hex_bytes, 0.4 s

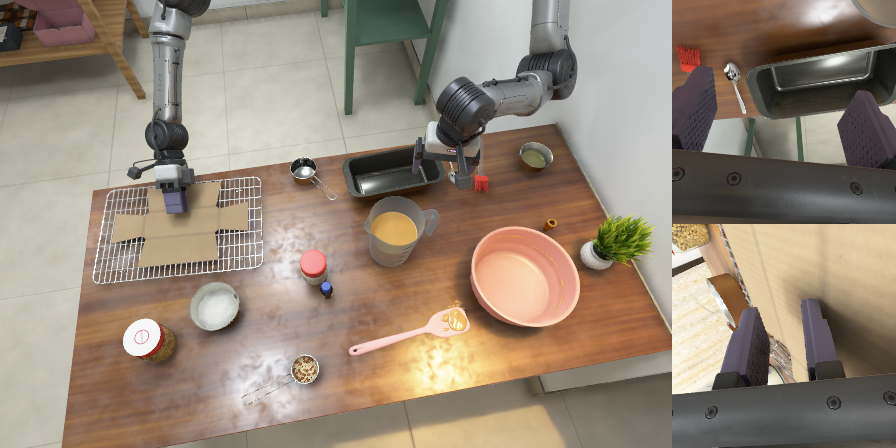R -396 851 478, 8 57 -82, -6 82 57, 27. L 215 685 483, 0 100 0, -99 0 14, 94. Base. Camera 896, -1 89 45, 100 1 0

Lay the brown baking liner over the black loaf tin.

802907677800800800B33800800800800800800000800800800
